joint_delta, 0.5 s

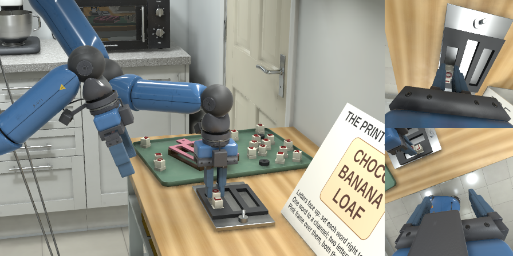R joints -10 -8 138 0 -110 0, 404 -159 176, 34 6 -94, 17 -99 0, 94. L joints -23 32 62 0 -94 -47, 578 1 49, -1 0 -100, 94 34 -1, 19. Torso joints 770. Base. Camera 689 -1404 661, -11 95 -31, 99 12 0

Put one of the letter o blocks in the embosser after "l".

L499503478500519501481 B500500500
